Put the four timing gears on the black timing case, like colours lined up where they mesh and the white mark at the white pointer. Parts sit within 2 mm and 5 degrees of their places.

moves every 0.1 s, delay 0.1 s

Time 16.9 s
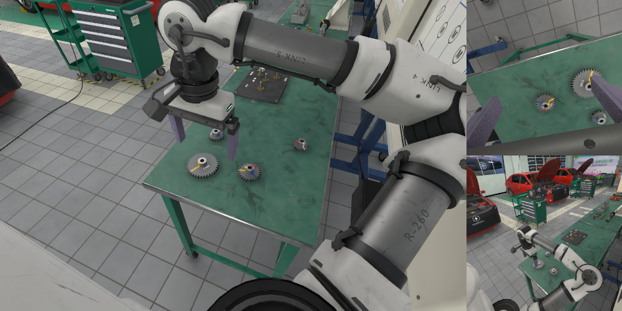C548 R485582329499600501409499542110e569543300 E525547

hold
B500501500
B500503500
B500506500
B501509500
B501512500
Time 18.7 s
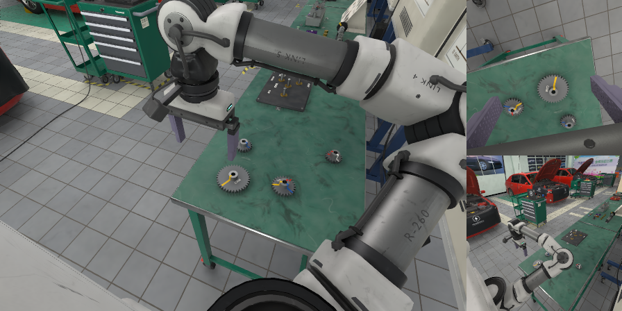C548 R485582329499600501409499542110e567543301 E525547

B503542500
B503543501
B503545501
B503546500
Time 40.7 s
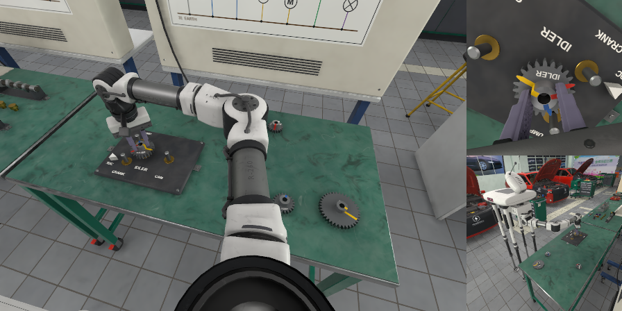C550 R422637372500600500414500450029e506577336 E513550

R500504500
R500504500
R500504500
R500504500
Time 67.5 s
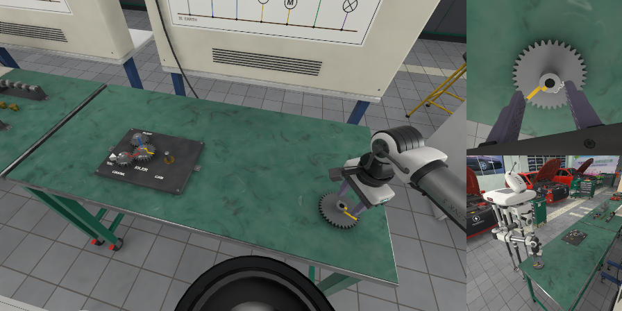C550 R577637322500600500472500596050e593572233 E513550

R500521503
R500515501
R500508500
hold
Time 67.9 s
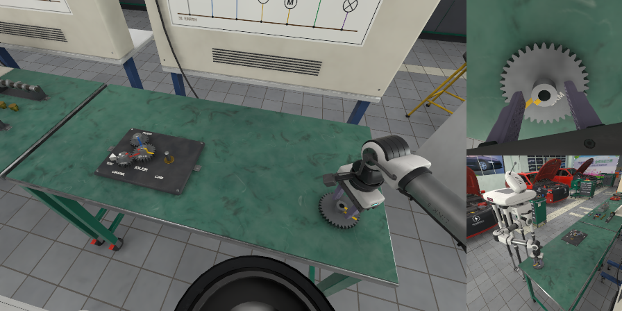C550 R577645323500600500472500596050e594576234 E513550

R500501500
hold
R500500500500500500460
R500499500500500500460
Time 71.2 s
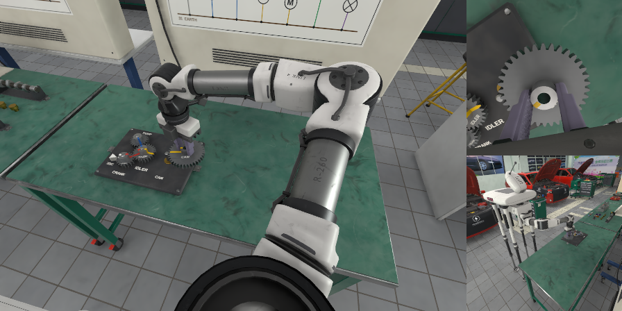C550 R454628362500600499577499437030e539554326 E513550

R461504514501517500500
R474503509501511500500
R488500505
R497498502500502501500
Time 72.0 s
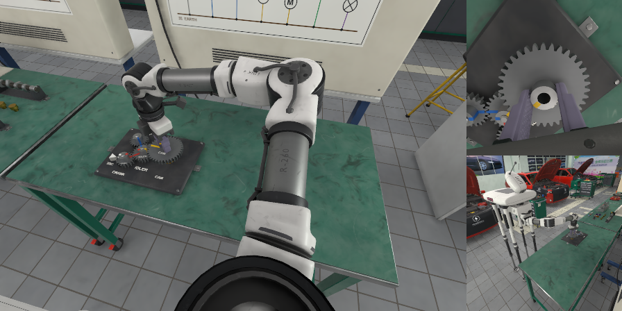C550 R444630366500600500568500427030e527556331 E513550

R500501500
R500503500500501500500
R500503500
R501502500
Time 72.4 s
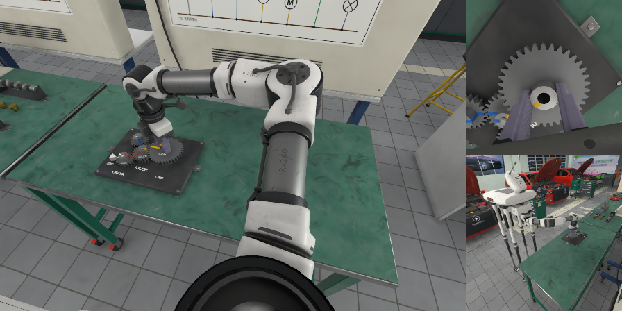C550 R444632366500600499567500426030e526557331 E513550

R500502500
R500502500
R500503499
R500503499
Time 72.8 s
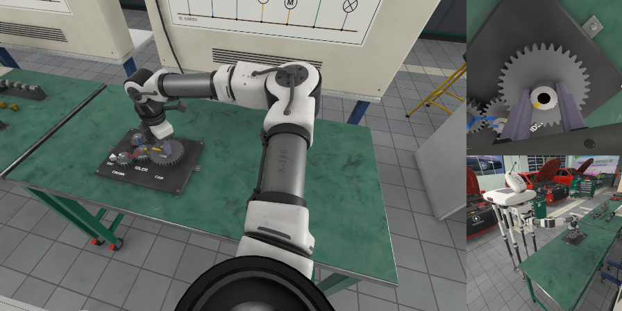C551 R444635366500600500567500426030e526558331 E513550

R500502499
R500502500
R501502500
R501503500
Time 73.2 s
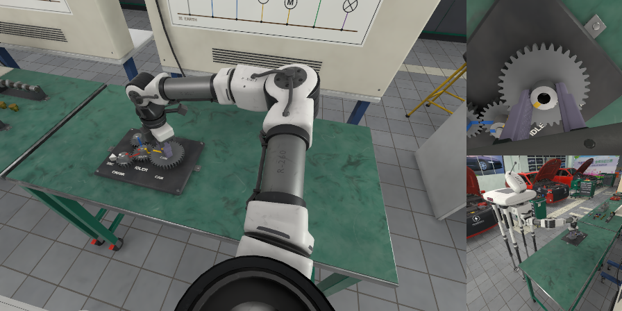C550 R444637366500600499567500426030e526559332 E513550

R500503499
R500503499
R500502500
R500502500
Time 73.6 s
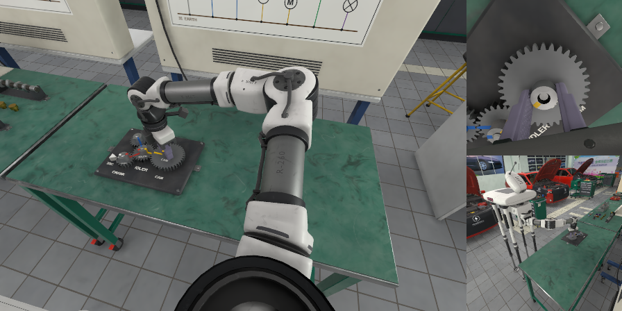C550 R444640366500600500567500426030e526560332 E513550

R500502500
R500502499
R501501499
hold
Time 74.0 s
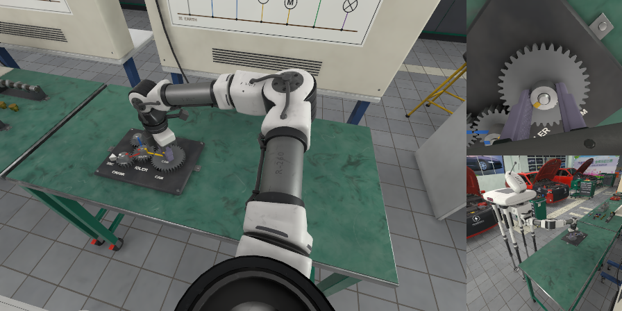C550 R444642366500600500567500426030e526561332 E513550

hold
R500497500500500500500
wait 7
R500500500500500500520
hold
hold
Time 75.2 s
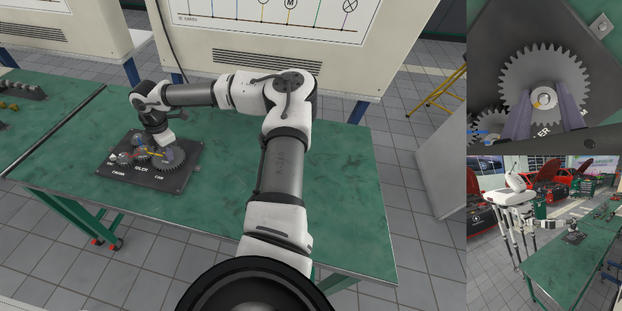C550 R444642366500600500567500426032e526561332 E513550

hold
R500499499
R501493499
R501484500
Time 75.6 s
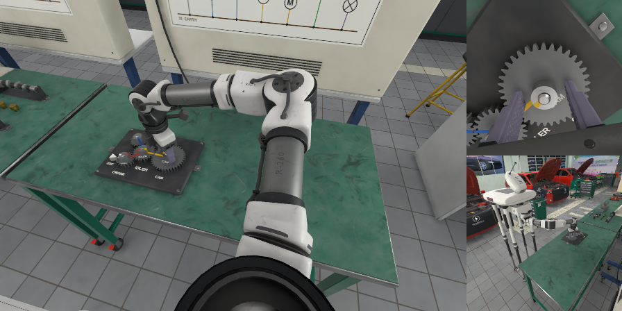C550 R444641366500600500567500426050e526561332 E513550

R500471502
R499459504
R499451511
R498449520
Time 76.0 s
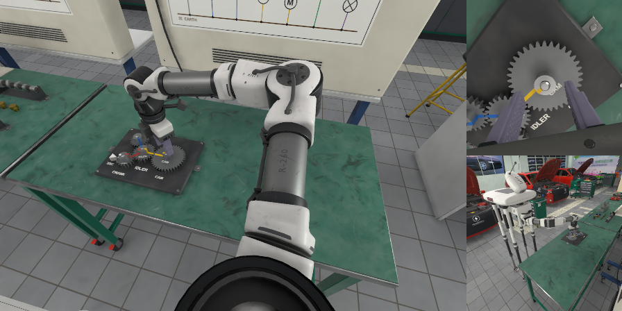C550 R444628367500600500567500426050e526553331 E513550

R497454527
R497462530
R498473525
R498481518
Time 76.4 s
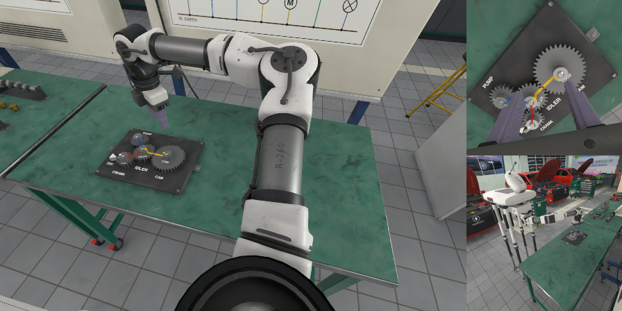C550 R443610378500600500567500426050e520549331 E513550

R499490510
R500496504
hold
hold
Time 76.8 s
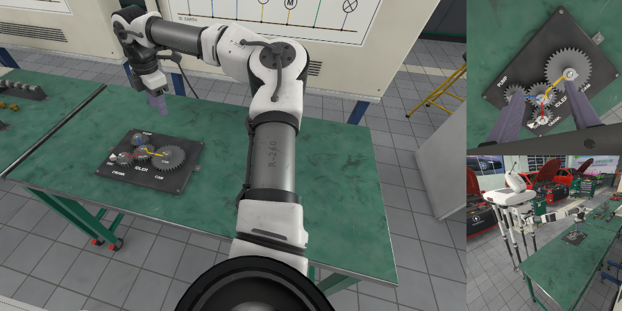C550 R443606382500600500567500426050e518548331 E513550

hold
hold
hold
hold
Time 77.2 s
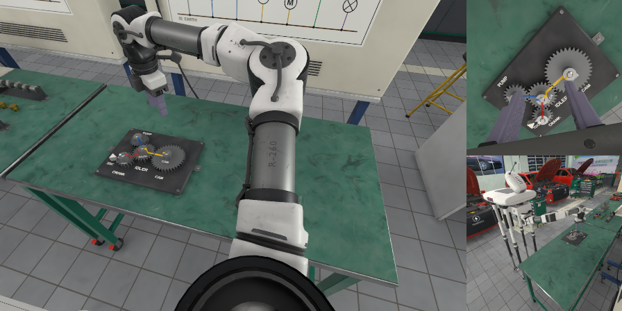C550 R443606382500600500567500426050e518548331 E513550

hold
hold
hold
hold
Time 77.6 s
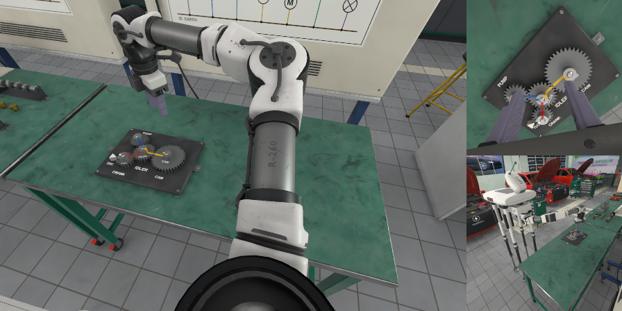C550 R443606382500600500567500426050e518548331 E513550

done
